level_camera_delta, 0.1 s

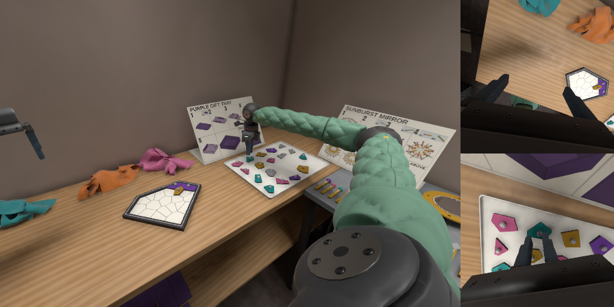R 101 496 897, 0 100 0, 44 1 90, 20. L -533 256 403, 0 100 0, 68 0 74, 110. Base. Camera 551, 0 49 87, 100 0 0

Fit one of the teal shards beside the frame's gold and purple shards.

R504510503500493500500 L500500500 B500500500
